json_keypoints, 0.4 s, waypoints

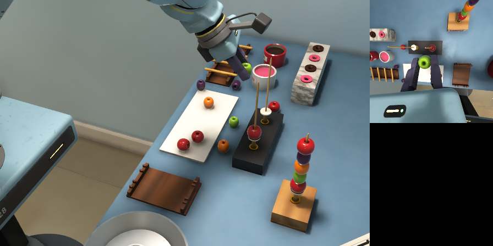R 548 313 249, 54 11 -83, 20 -98 0, 23. Camera 739 -334 740, -33 66 -68, 91 40 -5
{"arm": {"points": [483.4, 299.5, 348.6, 543.8, 334.4, 248.6, 552.6, 291.8, 248.5]}}

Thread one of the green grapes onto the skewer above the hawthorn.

{"arm": {"points": [506.6, 305.1, 343.9, 567.2, 339.5, 243.8, 575.6, 297.6, 243.7]}}
